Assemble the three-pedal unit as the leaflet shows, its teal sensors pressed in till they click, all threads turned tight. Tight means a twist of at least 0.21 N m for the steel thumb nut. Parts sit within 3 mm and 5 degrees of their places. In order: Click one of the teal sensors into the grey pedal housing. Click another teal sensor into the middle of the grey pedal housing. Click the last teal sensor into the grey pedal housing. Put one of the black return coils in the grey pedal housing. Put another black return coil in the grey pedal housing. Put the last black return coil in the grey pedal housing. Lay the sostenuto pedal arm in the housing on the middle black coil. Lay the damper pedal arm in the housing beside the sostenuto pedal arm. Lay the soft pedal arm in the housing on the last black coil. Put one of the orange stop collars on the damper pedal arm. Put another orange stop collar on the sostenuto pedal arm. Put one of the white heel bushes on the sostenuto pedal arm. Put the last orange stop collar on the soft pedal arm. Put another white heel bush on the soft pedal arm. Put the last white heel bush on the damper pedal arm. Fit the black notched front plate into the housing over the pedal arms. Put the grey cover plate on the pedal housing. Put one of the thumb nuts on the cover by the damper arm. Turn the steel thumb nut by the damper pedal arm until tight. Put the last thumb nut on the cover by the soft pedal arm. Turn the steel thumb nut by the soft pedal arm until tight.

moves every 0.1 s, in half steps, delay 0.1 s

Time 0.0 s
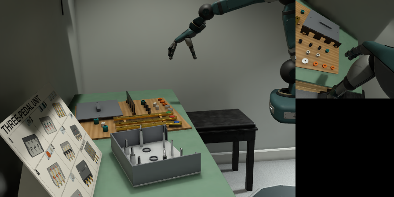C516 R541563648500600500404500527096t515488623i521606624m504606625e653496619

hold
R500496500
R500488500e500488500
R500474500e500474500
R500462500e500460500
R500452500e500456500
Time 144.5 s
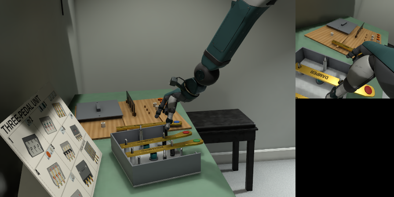C516 R509597515455589489474498596071t516488623i515605624m506543574e584485454

R504512556498510502500t500517499i500488501
R508518586498516506500i500485495
R509522604499520508500t500509493i500487487
R509524614499520508500t500511486i500487483
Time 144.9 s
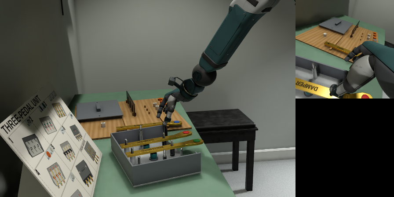C516 R509600530451587493483499599043t516506621i515585620m506543574e584492461

R510524618499520508500t500510486i501490488
R512524617499520508500t501511489i501491494
R513528613499520508500t500504495i500497499
R510538590500514506500t500504498i500496500
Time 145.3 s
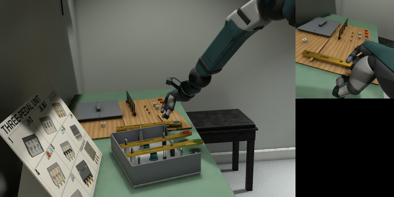C516 R510604550447585497495500600026t516518607i516574608m506543574e584503469

R508544560500510506500i500499499
R506532530t501504499i501496498m500500498
Rt501500500i500498500m500501500
Rt500503499i500495499m500500498
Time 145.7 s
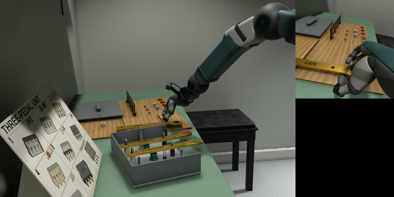C516 R511611561444583500501501600020t517522606i517570606m506543573e584516475

Rt499500500i500500501m500500501
Rt500501501i500502501
Rt500500501
R492504503
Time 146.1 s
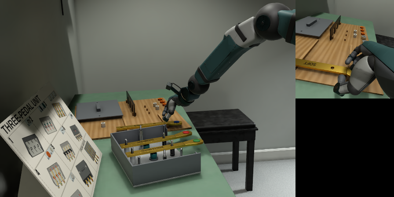C516 R511611561444583501501500600020t516522607i517571608m506543574e584516475

R474510508500496500500
R459520511
R451526513500494500500
R459532511
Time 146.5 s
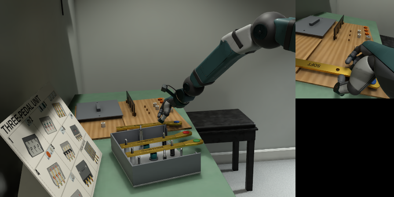C516 R504615563444583499499500600020t516523607i517571608m506543574e582526475

R472536508
R486530503
R496516500
hold
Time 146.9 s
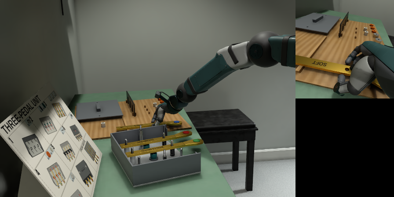C516 R500620564444583499498500600020t516523607i517571608m506543573e580535475

R500506500500500500500
Rt501505500i500495500
R500506498500500500500
Ri501495500
Ri501495500
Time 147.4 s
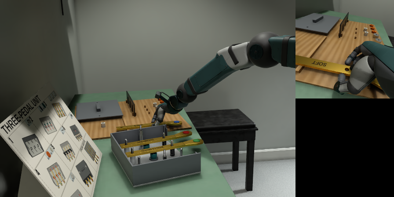C516 R500620564444583499497500600015t517526607i517568608m506543573e580535475

Rt500501500i500495500
Rt499497500i500495500
Rt500498500i500499500
Rt501502499i501496498m500501500
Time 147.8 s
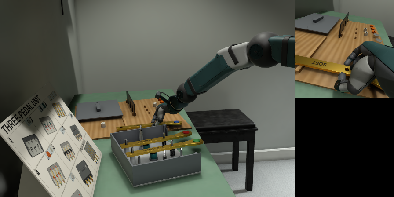C516 R500620564444583499497500600012t517526607i518563608m506543573e580535475

Rt501508497i501493496m500500498
Rt501510496i502491495m500500497
Rm500500497
Rt501510496i502490495m500500497
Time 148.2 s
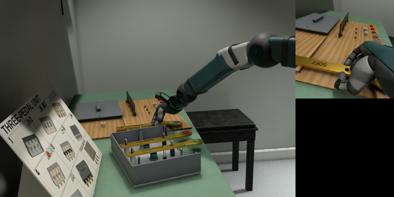C516 R500620564444583499497500600009t518529606i518562608m506543570e580535475

Rm500500497
Rm500500497
Rm500500497
hold
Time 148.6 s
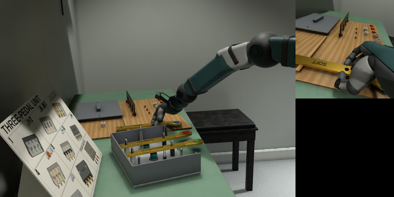C516 R500620564444583499497500600009t518530606i518563608m506543566e580535475

Rm500500497
R502494500
R502478500
R511462509500502500500i502489495m500501499
R527456520500504500500t499507496i501490495
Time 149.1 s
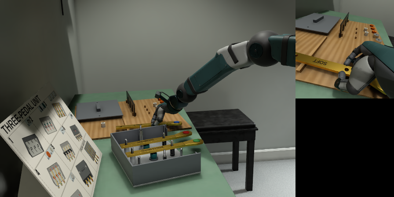C516 R500617564444583499497500600008t519530607i518563608m506544563e581531475

R548460535500508500500t499504497i501493497
R565464546500512500500t499505497i501492497
R572464551500512500500t500506496i502491496m500501500
R574468551500512500500t500507496i502490495
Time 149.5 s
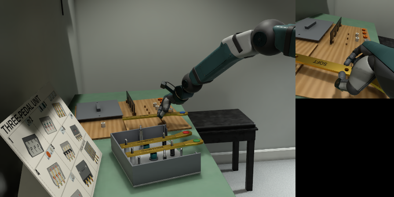C516 R508610570444583502503500600009t518530607i518563608m506544563e584526477

R565472546500512500500t500508496i502489495
R550478535500508500500
R532484522500506500500
R515494511i502489494
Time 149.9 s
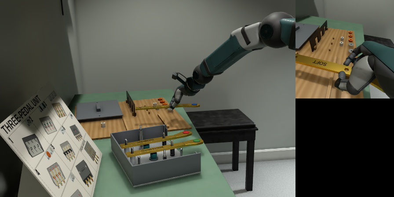C516 R522604580444583506511500599009t518530607i518562608m506545563e591522480

R506498504
hold
hold
R500480500
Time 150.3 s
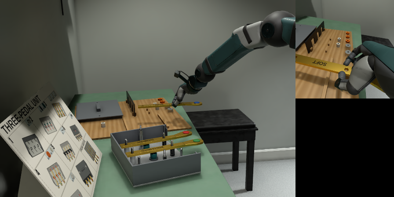C516 R523604581444583507512500599009t518530607i519562608m506545563e591522480

R500464500
R500466500
hold
hold
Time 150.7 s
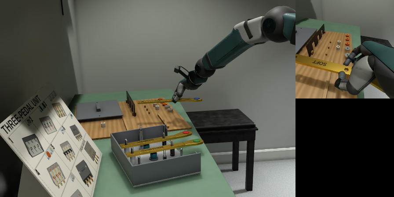C516 R523599581444583507512500599009t518530607i519562608m506545563e591518480

hold
B499500501
B493500511
B481500529
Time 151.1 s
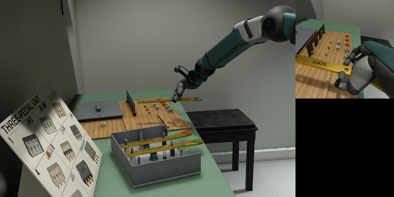C516 R523599581444583507511500599009t518530607i519562608m506545563e591518480

R498496496 B469499550
R497494492 B462497565
R498496496 B461497567
B468498554
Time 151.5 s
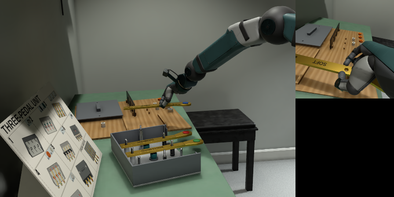C516 R501599552444583499499500600009t518530607i519562608m506545563e581518458

R504500504 B479498535
R502502504
R502502504
R502500504
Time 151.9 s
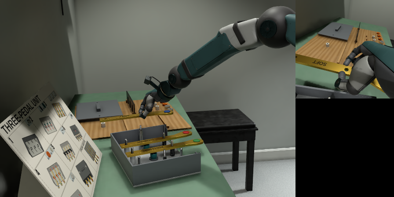C516 R489599533444583495490500600009t518530607i519562608m506545563e577518449

hold
hold
hold
hold
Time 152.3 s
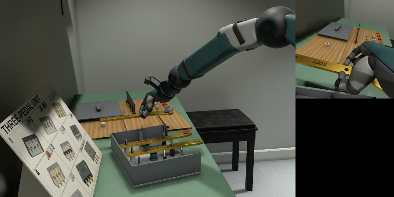C516 R490599534444583495491500600009t518530607i519562608m506545563e577518449

hold
hold
R509482483 B500500500
R520468465500498500500
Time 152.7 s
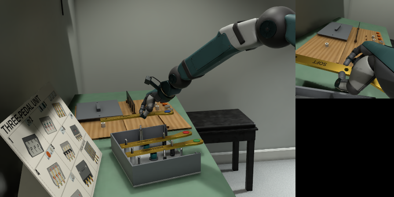C516 R490599534444583495491500600009t518530607i519562608m506545563e578518449

R534472438
R543494419500496498500
R548506407500494498500
R548508405500494498500
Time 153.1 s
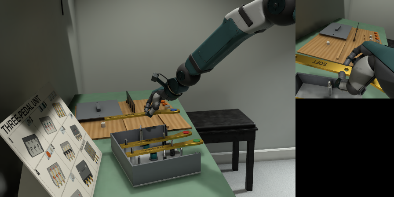C516 R497595521444583494489499599009t518530607i519562608m506545563e581499443

R550508403500494498500
R548510403498494496500
R548510403498492496500
R546510403500492498500
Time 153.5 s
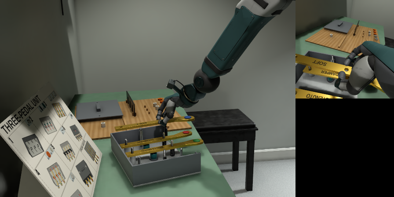C516 R507597504445583493486499599009t518530607i519562608m506545563e584490438

R546512407500492498500
R542516413500494498500
R532526434498494498500
R517534457
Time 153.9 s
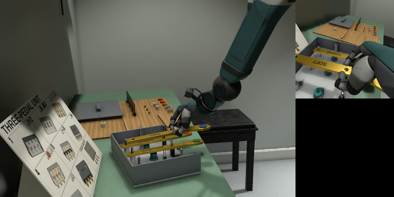C516 R517599486447584490481499598009t518530607i519562608m506545563e586482432

R507528480
R501512492
hold
hold
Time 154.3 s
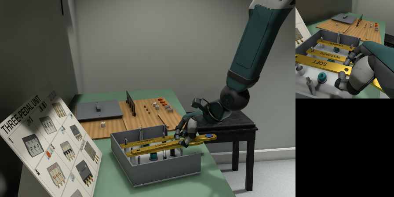C516 R519604480447584489479500598009t518530607i519562608m506545563e585483432

R500508498500498498500
R500516498498498496500
R500520498
R500516500
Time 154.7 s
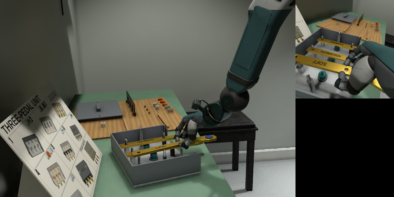C516 R519607480449585488479501598009t518530607i519562608m506545563e584485433

R500508500
hold
hold
R500508500
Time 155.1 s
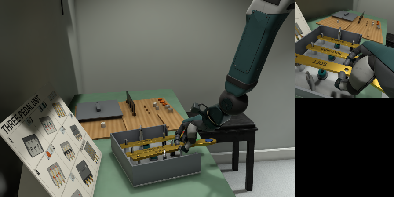C516 R519608480449585488479501598009t518530607i519562608m506545563e583486433

R500518502
R500528502
R500530500
R500522500
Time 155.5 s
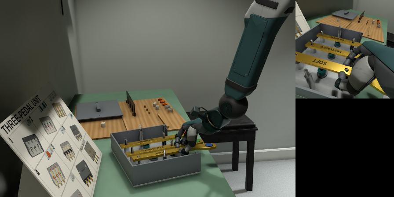C516 R519612480449585488479501598009t518530607i519562608m506545563e581489435

hold
hold
hold
R500500500t500505498i501494498
Rt500501500i500499500
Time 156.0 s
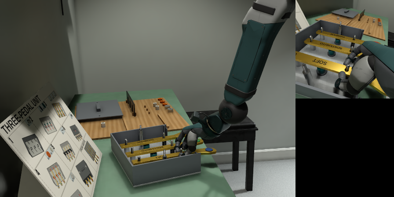C516 R519614480449585488479501598009t518530607i519562608m506545563e581490435

Rt500498500i500502500
Rt500495500i500504500
Rt500494500i500505499
Rt500497500i499505500m500499502
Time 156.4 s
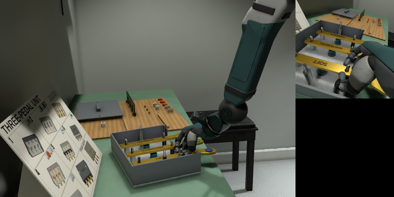C516 R519614480449585488479501598012t518528607i519564608m506545563e581490435

Ri499503500m500499506
Rt500501500i499501500m500498507
Rt499501499m500499507
Rm500500505
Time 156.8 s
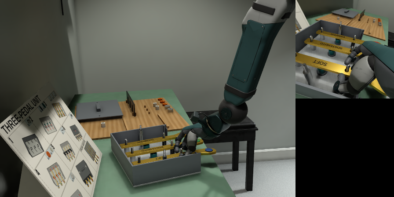C516 R519614480449585488479501598017t518525607i518569608m506544568e581490435

Rm500500504
hold
hold
R500494500502494494500t500496500i499504499
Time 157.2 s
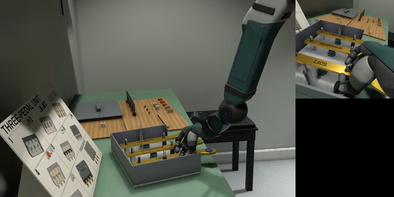C516 R519614480449585488479501598015t517525606i517568608m506543574e581490435

R498490500503488488500
R498484502507482480500
R496480502508476475500i500501500
R496478500508474475500
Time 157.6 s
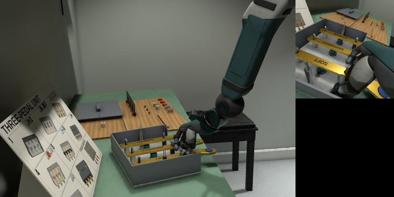C516 R519612480461591486467500595021t517522606i517572607m506543574e582487434

R496480498510472475500
R496480498511470477500
R496482498511470477500
R496482498513470479500
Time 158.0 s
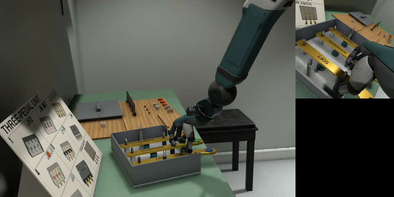C516 R519609480478597487451500587021t517522606i517572607m506543574e583485432

R496482498513470481500
R496484498513468481500
R496484498515468483500
R498484498515468485500
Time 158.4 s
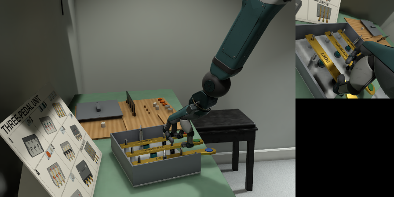C516 R519605480494600493433501574021t517522606i517572607m506543574e584483430

R498484498515468485500
R498484496517468485500
R498484496517468487500
R498486496517470489500
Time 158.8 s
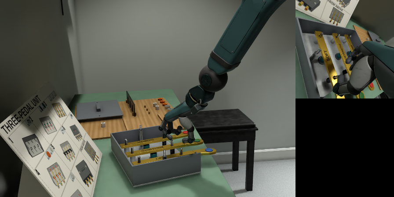C516 R519602480505600507417501555021t517522606i517572607m506543574e585480428

R498486496517472491500
R500490496514478493500
R500492498510484495500
hold
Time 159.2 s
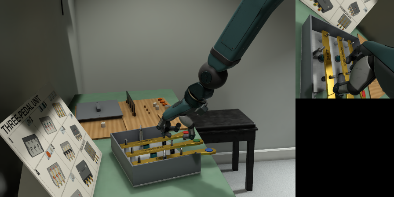C516 R519600480509598517409501542021t517522606i517572607m506543574e585479427

hold
R500500500500500500500
hold
B500500499
B502500491
B507500476
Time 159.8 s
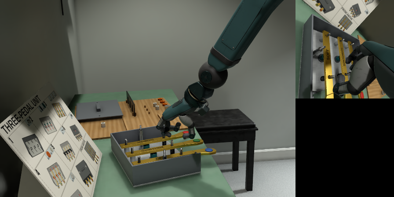C516 R519599480509598519409501541021t517522606i517572607m506543574e586479427

R502500504 B512500458
B515499443
R502500502 B517499433
B519499429
